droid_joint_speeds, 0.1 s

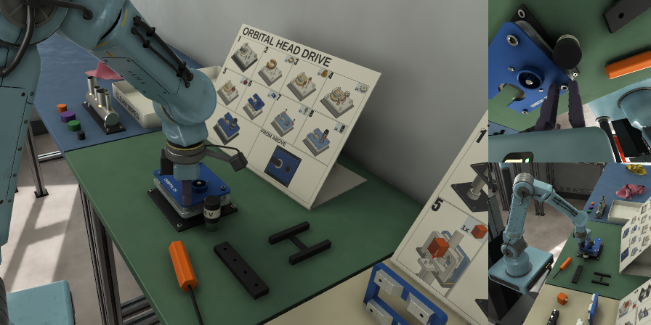R joints -5 14 24 122 -22 53 -144, 407 169 68, 1 0 -100, -26 -96 0, 16. Torso joints 424. Base. Camera 221 -458 542, 36 77 -52, 92 -40 5

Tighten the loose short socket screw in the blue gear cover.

[-0.03, 0.01, -0.01, -0.01, -0.02, 0.00, 0.04, 0.99, 0.000, 0.000, 0.000, 0.00]
